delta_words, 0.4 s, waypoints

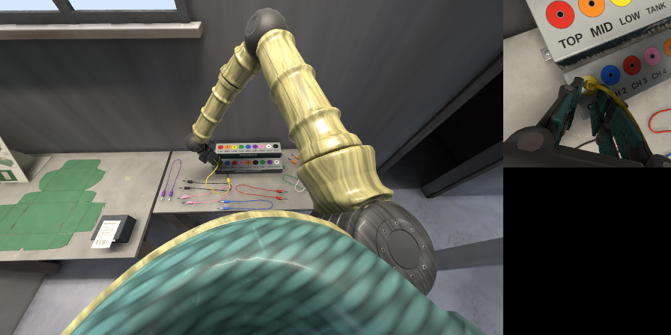R -200 764 582, 23 95 23, 78 -3 -62, 23. Base. Head -30 54. Camera 840, 0 81 58, 100 0 0

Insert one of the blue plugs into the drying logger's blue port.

R left 17 up 22 near 21 tipaway 0 open 1 B500500500 E501499
